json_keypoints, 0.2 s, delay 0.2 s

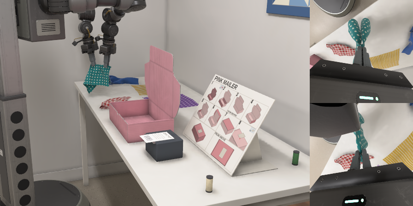R 444 -55 977, -2 18 -98, 89 44 6, 8. L 406 20 977, 13 -13 -98, 89 45 6, 2. Base. Camera -785 -1880 1412, 63 72 -29, 75 -66 1
{"right": {"points": [446.4, -76.1, 1095.2, 431.0, -60.8, 976.4, 456.2, -48.3, 978.0]}, "left": {"points": [390.4, 36.5, 1095.3, 415.9, 25.3, 978.1, 396.4, 15.6, 976.8]}, "base": [0.0, 0.0, 0.000]}

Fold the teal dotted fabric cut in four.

{"right": {"points": [435.2, -80.1, 1069.4, 419.4, -65.0, 950.6, 443.0, -52.6, 952.1]}, "left": {"points": [376.9, 30.3, 1069.0, 402.3, 20.7, 951.6, 382.1, 10.1, 950.3]}, "base": [-0.1, 0.0, 0.000]}
